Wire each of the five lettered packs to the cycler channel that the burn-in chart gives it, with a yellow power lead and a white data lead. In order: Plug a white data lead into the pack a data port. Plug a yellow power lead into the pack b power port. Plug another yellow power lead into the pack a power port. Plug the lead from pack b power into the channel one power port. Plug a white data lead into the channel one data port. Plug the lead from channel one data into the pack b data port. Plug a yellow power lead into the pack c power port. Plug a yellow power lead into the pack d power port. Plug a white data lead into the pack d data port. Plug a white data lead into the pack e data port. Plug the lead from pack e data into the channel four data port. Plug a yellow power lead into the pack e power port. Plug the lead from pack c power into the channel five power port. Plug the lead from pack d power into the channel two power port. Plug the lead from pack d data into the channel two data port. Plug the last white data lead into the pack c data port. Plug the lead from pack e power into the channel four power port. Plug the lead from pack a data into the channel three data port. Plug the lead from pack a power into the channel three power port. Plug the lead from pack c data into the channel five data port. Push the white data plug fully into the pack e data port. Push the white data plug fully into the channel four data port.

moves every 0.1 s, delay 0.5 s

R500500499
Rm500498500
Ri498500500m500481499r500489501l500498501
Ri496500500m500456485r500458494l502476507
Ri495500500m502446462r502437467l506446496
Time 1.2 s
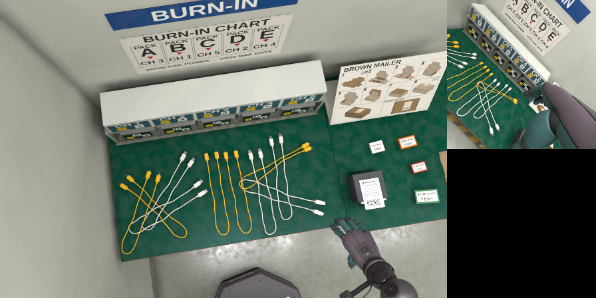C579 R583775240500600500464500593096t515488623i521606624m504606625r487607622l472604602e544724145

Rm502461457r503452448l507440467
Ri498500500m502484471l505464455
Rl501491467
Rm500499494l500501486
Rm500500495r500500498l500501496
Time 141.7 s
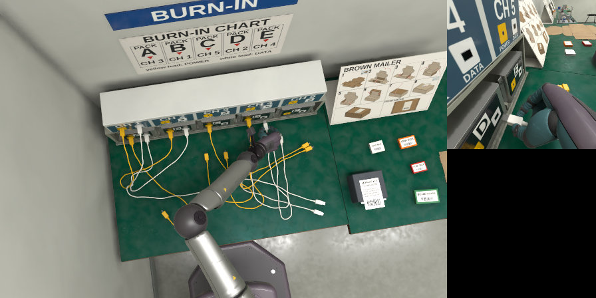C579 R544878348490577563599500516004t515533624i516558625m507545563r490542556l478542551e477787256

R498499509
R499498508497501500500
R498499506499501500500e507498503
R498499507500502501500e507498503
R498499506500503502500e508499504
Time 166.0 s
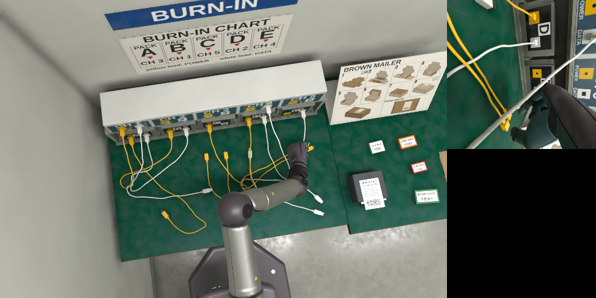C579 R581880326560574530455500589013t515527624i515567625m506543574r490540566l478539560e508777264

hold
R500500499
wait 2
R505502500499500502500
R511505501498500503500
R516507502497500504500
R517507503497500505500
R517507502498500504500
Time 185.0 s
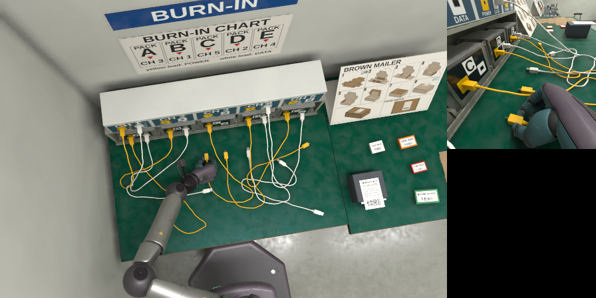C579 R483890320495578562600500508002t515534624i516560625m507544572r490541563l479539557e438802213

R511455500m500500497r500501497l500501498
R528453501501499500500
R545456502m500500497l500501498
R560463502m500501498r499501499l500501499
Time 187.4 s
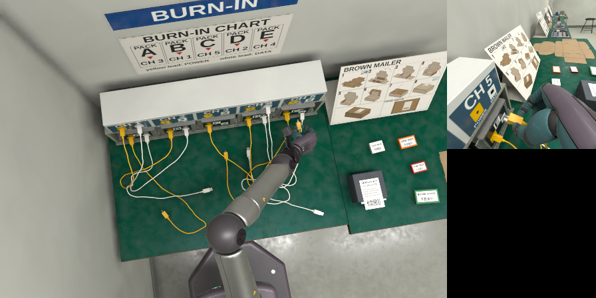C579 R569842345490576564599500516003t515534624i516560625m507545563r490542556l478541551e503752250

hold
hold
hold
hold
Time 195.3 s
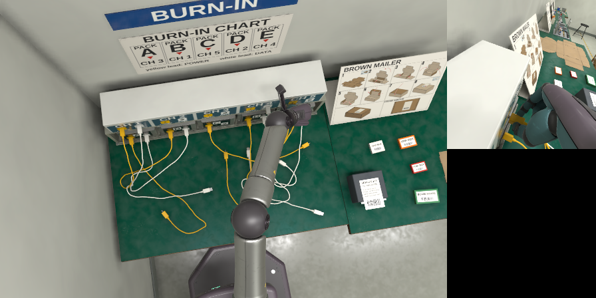C579 R566843360491592537599505513002t515535624i516560625m507545563r490543556l478541551e518760257

R496499506
hold
hold
hold
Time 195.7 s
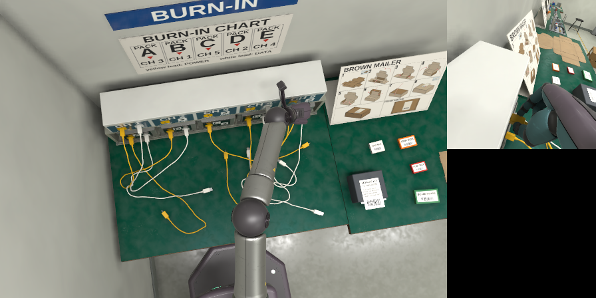C579 R565843361491592537599507508001t514536624i515560625m506545563r490543556l478541551e518762259

R498499502500500500500t505515495i503483494
R499499499t500499500i500499500
R500500499t500498500i500502500
R500499497t501496500i500503500
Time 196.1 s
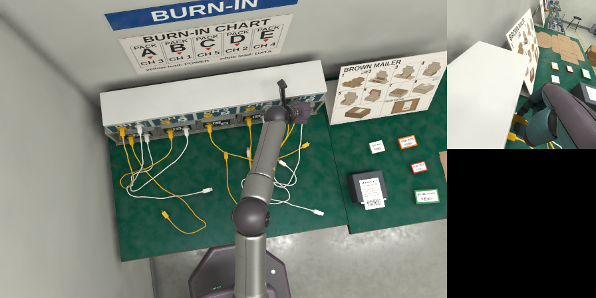C579 R566843362491593537600507507001t513536623i515561625m506545563r490543556l478541551e518763259

R501493490t501492500i500505499m500500502r500499502l500499502
R502486480t502493500i500505499m500499505r500497503l500499504
R497482468t502495501i500503500m500499503r500498506l500499503
R487486459i500499500m500499506r500499504l501499505
R470500457501499500500m500500505
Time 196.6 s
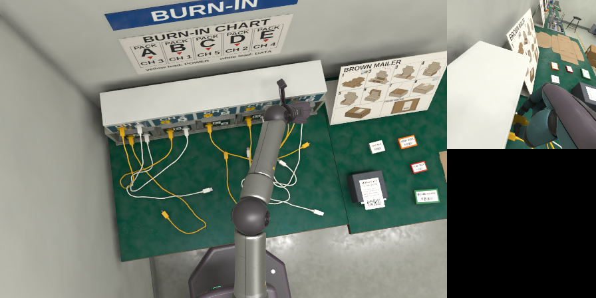C579 R565843362491593537600507507005t513534623i515564626m506545563r490543556l478541551e518762259

R456515458503499499500m500500505r500500502l501499504
R447526461506499499500r500500502l500500502
R444530463508500499500m500500502r500500502
R444530464509500499500m500500502r500500502e436508481
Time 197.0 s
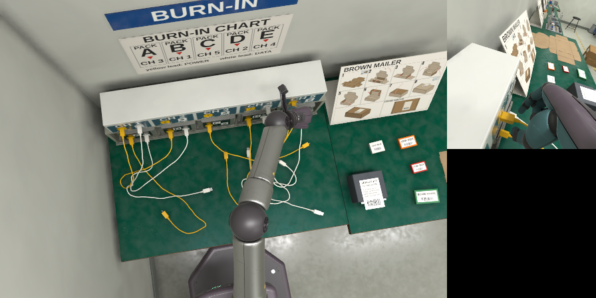C579 R564838352491592537600507507014t515527624i515568625m506543568r490540561l478540556e515752253

R444531464510499499500t500505500i500496500r500500502
R444532464510499499500
R444532464510499499500t500505500i500496500
R445531464510499499500t500505500i500495500
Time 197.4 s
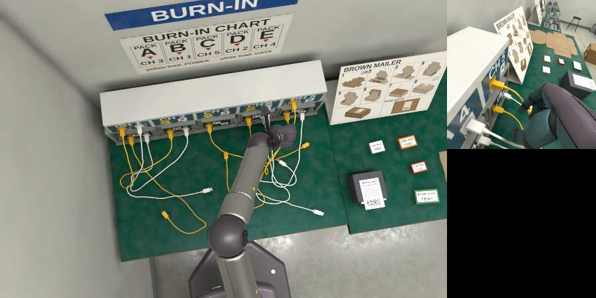C579 R547846339491590543599506509014t515526624i515567625m506543573r490540564l478539559e497747245

R446530465510499499500t500505500
R450531470508499499500t500505500i500495500
R456531476507500499500t500505500i501495500
R470531489t500505500i501495500
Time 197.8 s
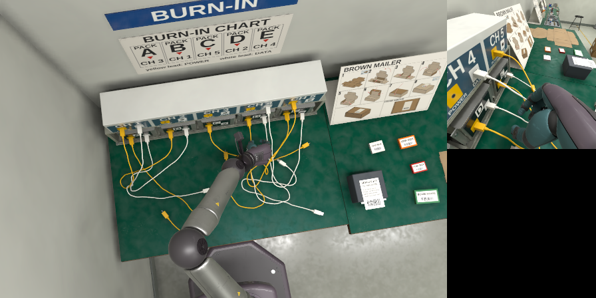C579 R527857326492584553599503510007t515531624i516563625m506543574r490540566l478539559e471756236

R484528499502500500500t500505500i501495500
R494519503t500505500i500495500
R499509502t501508497i501492497m500500499
Rt502520492i503481492m500500497r500500497l501500498
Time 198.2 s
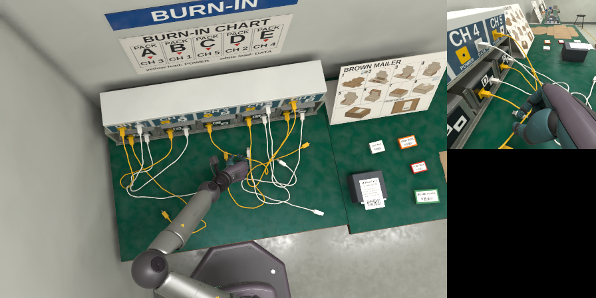C579 R508868316493578562599501511000t515537625i516557626m506543574r490540566l478539559e448774221

Rt501513495i502488495
Rt500505499i500496499m500500497r500500497l501501497
Rt500504499m500500497r500500497
Rm500500497l500500498
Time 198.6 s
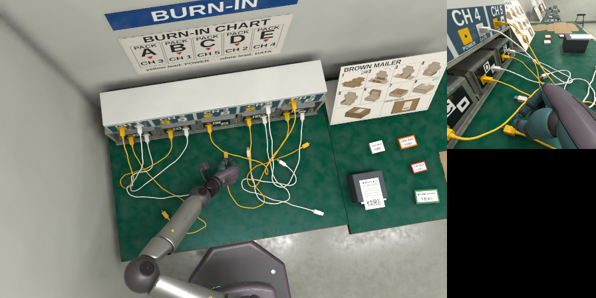C579 R504876316493577563599500511000t515542625i516553626m506543574r490540566l478539559e444783219

R502499499t500504498i500496498m500500497r500501498l500500498
R502499500
Rm500501500
Ri501496499
R501499499t501504499
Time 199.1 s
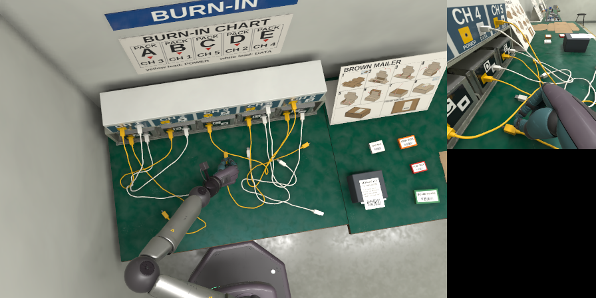C579 R504876316493577563599500511000t515542625i517553626m506543569r490540561l479540556e444783219

hold
R501499499501500500500l500500501
R501502499t500502499i500498499r500500501
R501507497t500494500i499505500m500499503r500500502l500500502
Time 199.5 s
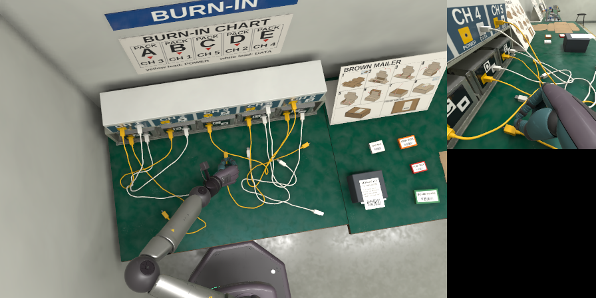C579 R504875316493577563599500511000t515542624i517554626m506544568r490541560l479540554e444783220

R501512495t500486500i499512500m500499505r500500504l500500503
R501515494499500500500t500484500i499514500m500500502l500500502
R502516496t500489500m500500502l500500502e496517499
R502515498i499505500m500500502r500500502
R501514502t500499500
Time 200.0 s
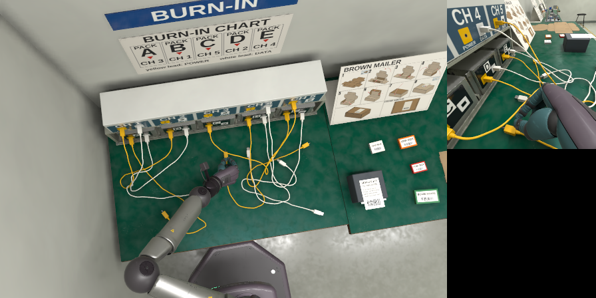C579 R504876316493577564599500511000t515541624i516554625m506544569r490541561l478540555e443784219

R500513506l501499501
R500513509t500501500
R500512510
R499511511
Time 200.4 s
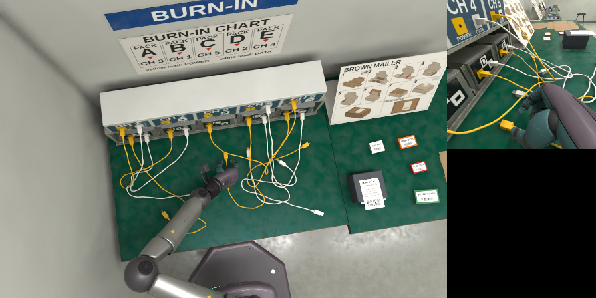C579 R504882314493577563599500511015t515526624i515568626m506543573r490541565l478540558e442790219

R499509511
R500507509
hold
hold
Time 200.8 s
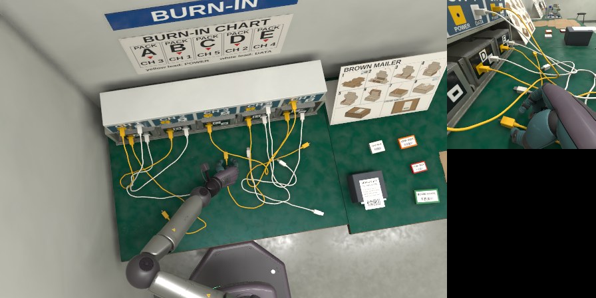C579 R504887317493577563599500511015t515526624i515568626m506543574r490541566l479539559e442795221

hold
R500499500501501500500t500504500i500496500
R500500501
Rt500504500i500496500
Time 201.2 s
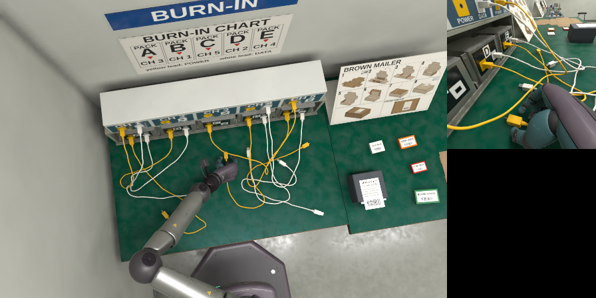C579 R503890321493577563599500511015t515526624i515568626m506543574r490541566l479539559e443798223

Rt500503500i500496500
Rt500503500i500496500
Rt500503500i500496500
Rt500504500i501496500
Rt500501499i500498499
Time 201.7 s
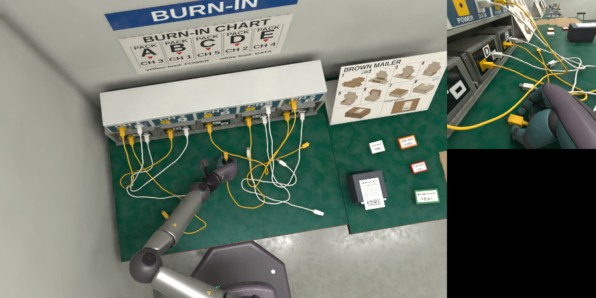C579 R503890321494577564599500510009t515530624i515565626m506543574r490541566l479539559e443799223

Rt500507498i501492497m500500499r500500499l500500499
R501499498t501512496i502487495m500500497r500500497l500500497
R502498489t502517494i503484494
R503494479m500500497r500500497l501501497
R503482476i503484494m500500497r500500497
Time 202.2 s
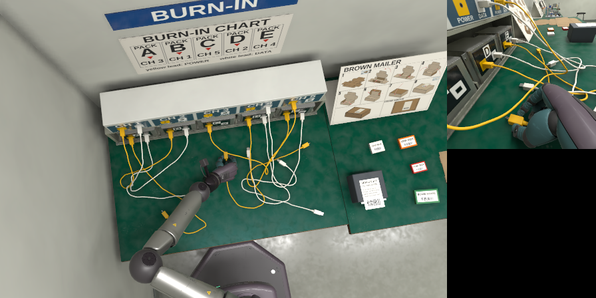C579 R503890321494577564599500510004t515533625i516561626m506543574r490541566l479539559e443799223

R501467479m500500497l501501498
R490452489i502483494m500500497r500500497l500500498
R477444497500499500500
R462445504m500500497r500501497l500500498
